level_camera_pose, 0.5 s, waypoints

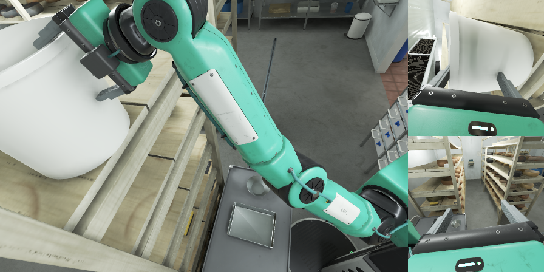R 815 527 616, -90 19 39, 37 -16 92, 110. L -239 162 292, -91 37 17, 36 93 -8, 101. Camera 2190, -11 78 62, 99 14 0
R704632404410519539537484592110 L440541323409537517536593492101

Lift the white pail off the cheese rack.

L452538321411543516543590491054
